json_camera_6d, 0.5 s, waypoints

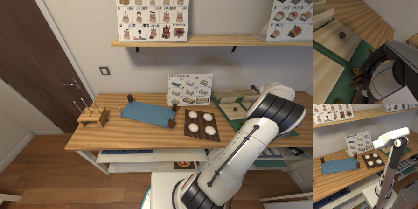R 780 79 789, 2 71 70, 99 -9 6, 30, tips 21 41 176, 33 91 178, 9 93 177, -14 60 80, -31 59 72. Base. Head 0 44. Camera 1615, 0 -72 -70
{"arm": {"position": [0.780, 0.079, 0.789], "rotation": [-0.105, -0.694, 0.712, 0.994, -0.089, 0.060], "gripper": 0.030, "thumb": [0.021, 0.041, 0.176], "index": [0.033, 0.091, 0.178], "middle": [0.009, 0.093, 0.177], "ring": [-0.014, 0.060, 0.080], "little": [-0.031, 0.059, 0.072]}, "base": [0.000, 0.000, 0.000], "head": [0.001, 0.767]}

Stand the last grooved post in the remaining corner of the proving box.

{"arm": {"position": [0.748, 0.068, 0.743], "rotation": [-0.107, -0.691, 0.714, 0.994, -0.085, 0.066], "gripper": 0.015, "thumb": [0.025, 0.073, 0.165], "index": [0.031, 0.073, 0.172], "middle": [0.008, 0.077, 0.172], "ring": [-0.015, 0.062, 0.079], "little": [-0.031, 0.059, 0.072]}, "base": [0.000, 0.000, 0.000], "head": [0.002, 0.767]}
